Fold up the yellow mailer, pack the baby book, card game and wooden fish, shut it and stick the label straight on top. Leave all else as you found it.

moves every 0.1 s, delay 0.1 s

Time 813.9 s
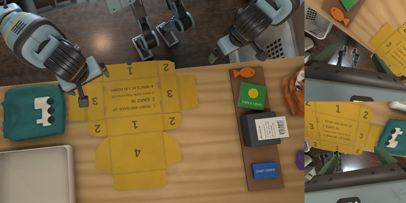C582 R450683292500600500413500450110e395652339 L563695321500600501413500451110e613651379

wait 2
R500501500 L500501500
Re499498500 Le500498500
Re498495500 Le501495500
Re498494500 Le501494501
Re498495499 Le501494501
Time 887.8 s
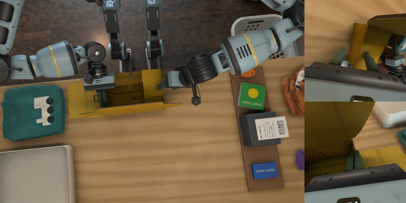C582 R453725277509552415401499489002e379669301 L510719297456590494411456491042e602646328

L486505499502500483494
L490506499502500481500
L495508499502500480500e462488469
R500507501 L496512499502499480500
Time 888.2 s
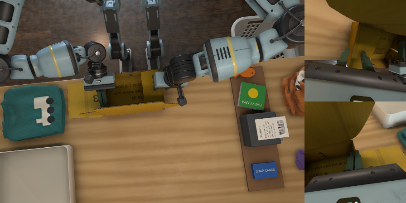C582 R453725277508552415401499490002e380670301 L507719296480598497402480491036e588641316

L497514499502499481500
L499510499501499487500
hold
hold
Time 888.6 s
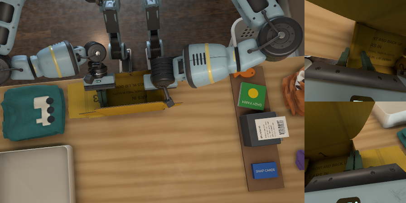C582 R453725277508552415401499490002e380670301 L505722296498600498401497490036e578639309

hold
L502509500501500498500
L502516500501500496500
L501520499
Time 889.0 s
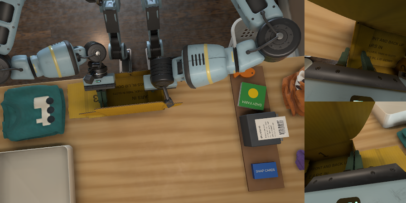C582 R453725277508552415401499490002e380670301 L505725296500600499401500490036e576641308

L501519499500500498500
L501516499
L501513499500500499492
L503507500
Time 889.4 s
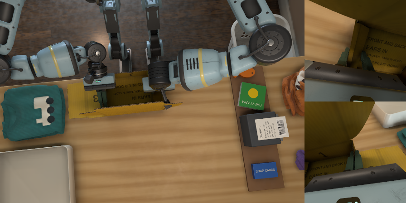C582 R453725277508552415401499490002e380670301 L506731296502600499401502489030e575645307

L503503500
L503502500501500500490
L502501500500500500471
hold
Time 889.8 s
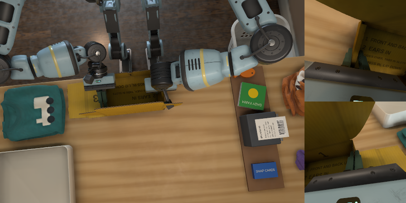C582 R453725277508552415400499490002e379670301 L508732296501600499401501489009e577645308

hold
L496500498500501501500
L497499499500501504500
L499499499499501507500
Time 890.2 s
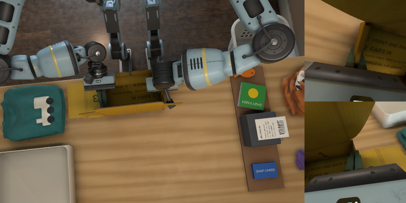C582 R453725277508552415400499490002e380670301 L508732297500600499401500489008e578645309

L501498499499501510500
L502498499499501509500
L502498499499501505500
R498507500499499502500 L501498499500500501500e502495501
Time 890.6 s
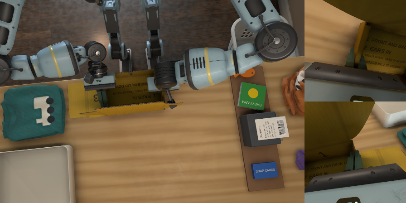C582 R453725277509552415401499490002e380670301 L509732297499600499401499490009e579645310

L501498499500500499500
L501497499500500498500
L502498499500500498500
hold
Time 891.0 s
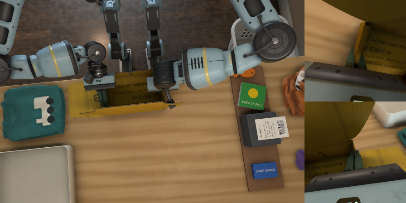C582 R453725277509552415401500489002e379669301 L509732297501600499401501490008e577644309

hold
L502501499500500499507
L502502499
hold
L502501499
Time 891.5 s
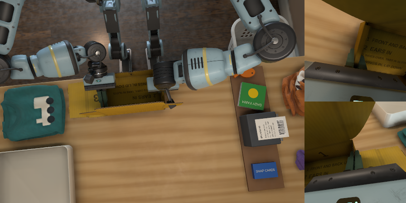C582 R453725277509552415401499489002e380669301 L509732297500600499401500490009e578644309

L502505499500500499507
L502510499
L502514499
L502518499501500499507
L502516499
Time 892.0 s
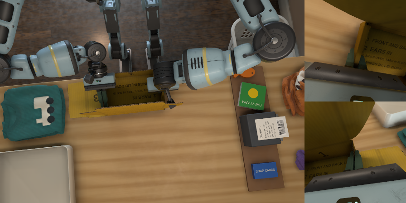C582 R453725277509552415401499489002e380669301 L509733296501600498401500490009e577646309

hold
hold
hold
L502510500500500499506
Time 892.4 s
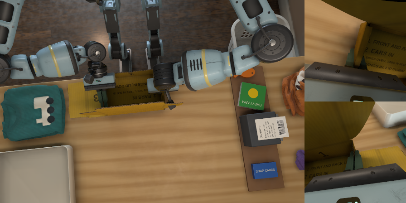C582 R453725277509552415401499489002e380669301 L509735296500600499401500490009e577646309

L502512500
L502512500
hold
hold
L502505499501500499510
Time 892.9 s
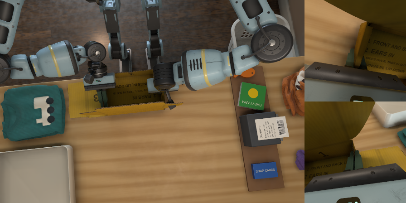C582 R453725277509552415401499489002e380669301 L509735296500600498401500490009e577647309

L503500498501500499506
L500495498
L500490500500500499500
L500488501
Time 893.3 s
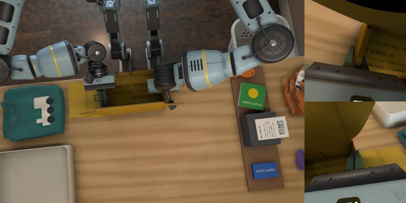C582 R453725277509552415401499489002e380669301 L509733296501600499401501490015e578645309

L500489501
hold
L500498500
hold
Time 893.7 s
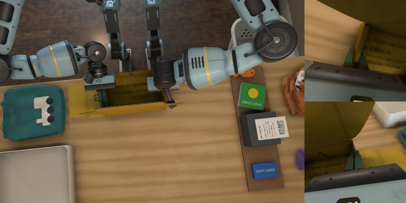C582 R453725277509552415401499489002e380669301 L509730296501600499401501490015e578644309

hold
L500501500500500500495
hold
L501501500501500500496
L501500500501500499497
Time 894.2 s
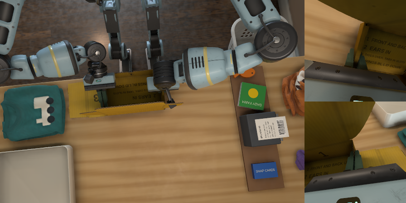C582 R453725277509552415401499489002e380669301 L509730296501600499401501490009e578644309

hold
hold
L502501500500500499497
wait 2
L502504499
L502508499
L503511499
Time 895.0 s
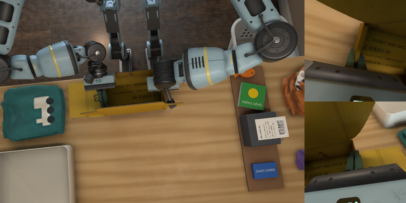C582 R453725277509552415401499489002e380669301 L509730297501600499401501490008e578644309

L503515499
L503519499
L504522499
L504526499
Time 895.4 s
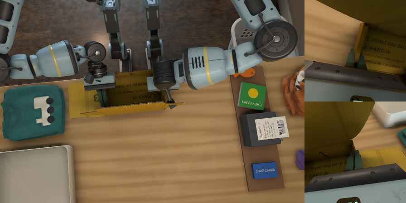C582 R453725277509552415401499489002e380669301 L509730296501600498401500490009e578644309

L504528500501500499504
L504526500
hold
hold
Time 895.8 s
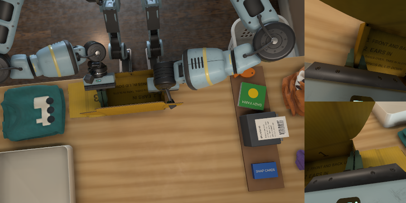C582 R453725277509552415401499489002e380669301 L509734296500600498401500490009e578646309

hold
hold
hold
L503508499501500499515
L502501498e497496498
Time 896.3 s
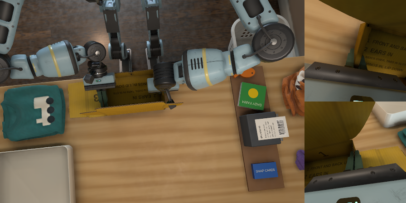C582 R453725277509552415401499489002e380669301 L509734296501600498401500490011e578646309

L501495498501500499500
L498488500
L498488502
L498490502
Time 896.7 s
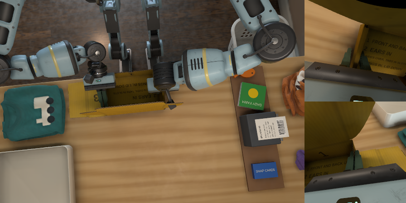C582 R453725277509552415401499489002e379669301 L509731296501600499401501490024e577643309

L499494500
hold
hold
hold
L501501497493500499500
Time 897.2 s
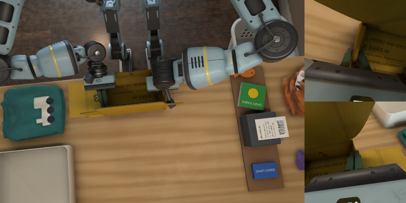C582 R453725277509552415401499489002e379669301 L509729296501600499401501490024e578642309

L501501493486500498500
L501501492484501498500
L501501492484501498500
L501502492483500498500
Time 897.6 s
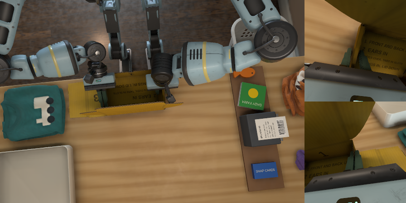C582 R453725277509552415401499489002e379669301 L509729294504598480400502490024e577642308

L500502492483500498500
L500501492483500498500
L501501492484500498500
L501501493484500498500
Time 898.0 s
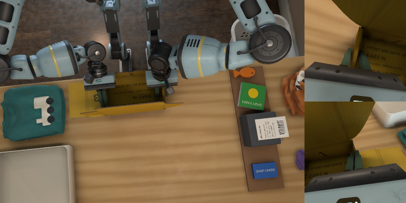C582 R453725277509552415401499489002e379669301 L509729291506590456401502490024e574646307

L500501493485500499500
L500501495490500499500
hold
hold
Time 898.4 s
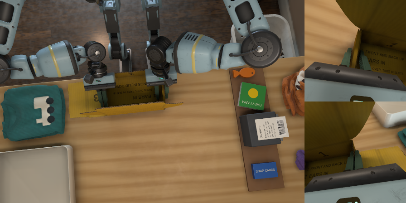C582 R453725277509552415401499489002e379669301 L509729289507580441401501489024e572649306

L500501500500500500476
hold
hold
hold
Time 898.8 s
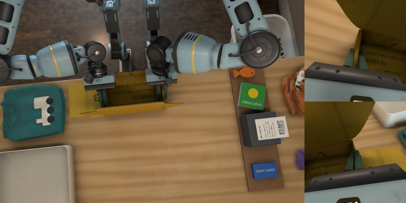C582 R453725277509552415401499489002e379669301 L510729289507580440401501490008e573649307

hold
L499500499
hold
L500500499
L500499499
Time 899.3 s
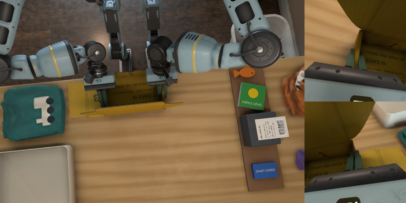C582 R453725277509552415401499489002e379669301 L510729289507580440401501490008e573649307

hold
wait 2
L500503499501500500508
L501507499
L501510499
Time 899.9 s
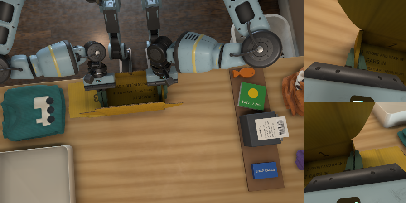C582 R453725277509552415401499489002e379669301 L510729289506580440401501490009e573649307

L501513499
L501516499501500499508
L501517500
L501518499
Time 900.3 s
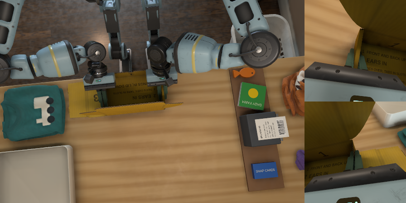C582 R453725277509552415401499489002e379669301 L510731289507581441401501490009e573650307

L501520499
hold
hold
hold
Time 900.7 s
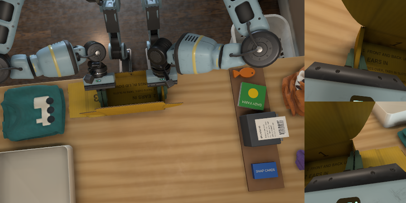C582 R453725277509552415401499489002e379669301 L510732289506582443401501490009e573650307

L501518497497500499509e492511498
L501520497
hold
L502519497
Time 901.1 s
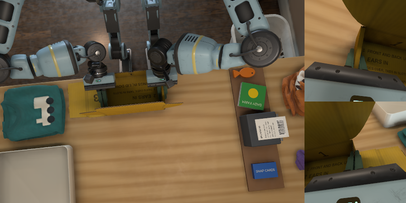C582 R453725277509552415401499489002e379669301 L510732289506583444401500490009e573650307

hold
hold
L500501498500500500500
hold
hold
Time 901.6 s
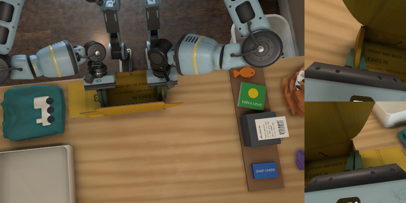C582 R453725277509552415401499489002e379670301 L510732289505584446400500490009e573649307

hold
L500500499500500500500
hold
hold
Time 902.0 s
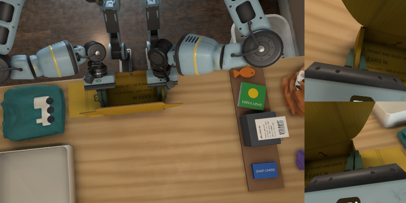C582 R453725277509552415401499489002e379670301 L510732289505584446400500490009e574648307

L500501499
hold
L500501499499500500510
L500501499499500500505
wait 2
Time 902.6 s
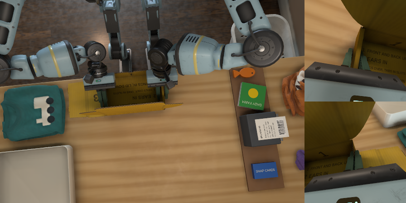C582 R453725277509552415401499489002e380670301 L510732289505584445400500490014e574648307

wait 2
L501507499500500500505
L501517499
L502520499
L503519499
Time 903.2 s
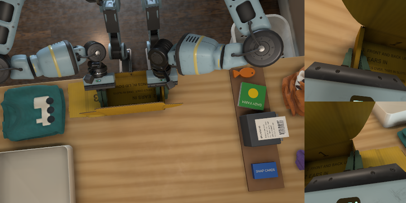C582 R453725277509552415401499489002e380669301 L509733289504584446400499491019e574649308

L503517498
hold
hold
L503518497
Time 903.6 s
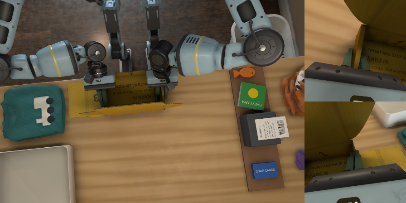C582 R453725277509552415401499489002e380669301 L509733290503586448400498491019e574649308

L504520497
L504522497
L504522496
L504522496
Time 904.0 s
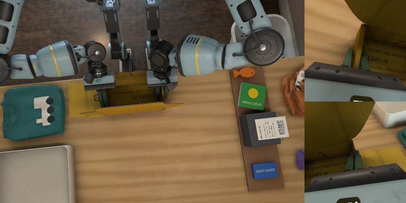C582 R453725277509552415401499489002e380669301 L509734290503586450400498491019e575649308

hold
hold
L504521496494499497495
hold
L504521495494499497495
